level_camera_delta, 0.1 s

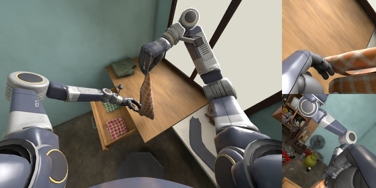R 22 259 321, -35 91 -22, -78 -41 -48, 0, tips 11 42 123, 21 48 125, 4 47 125, -13 47 122, -27 49 109. L -18 583 320, 74 38 -56, -32 -53 -78, 33, tips 15 -22 124, 23 -71 125, 6 -71 125, -10 -40 66, -21 -39 60. Base. Head 0 52. Camera 1506, 0 79 61, 100 0 0

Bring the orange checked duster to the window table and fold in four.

R500500500t509535480i496479489m501489494r500500500l500500500 L506504496500500500500t500500500i500500500m500500500r500500500l500500500 B500500500
